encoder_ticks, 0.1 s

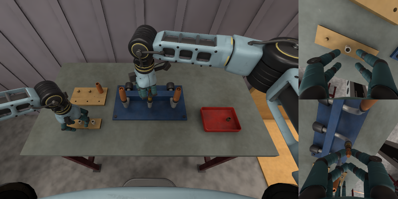R joints 88 13 -92 88 -92 87 53, 450 18 182, 0 0 -100, -92 -38 0, 5, tips 19 -10 129, 19 11 130, -19 5 127, -19 -5 128. L joints 76 74 -106 117 -108 66 -20, 378 312 50, 0 0 -100, 39 -92 0, 34, tips 19 25 131, 19 -25 131, -19 -25 131, -19 25 131. Torso joints 796. Base. Head 0 57. Camera 125 3 633, 55 0 -84, 0 -100 0
3044,2198,996,3055,998,3036,2651,5,19,-10,129,19,11,130,-19,5,127,-19,-5,128,2916,2888,844,3374,822,2801,1818,34,19,25,131,19,-25,131,-19,-25,131,-19,25,131,796,0,0,2048,2050,2693

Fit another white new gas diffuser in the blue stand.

3049,2224,992,3097,1000,3036,2223,0,19,16,113,19,-30,96,-19,-28,99,-19,28,100,2916,2888,843,3375,822,2801,1819,34,19,25,131,19,-25,131,-19,-25,132,-19,25,131,796,0,0,2048,2050,2693
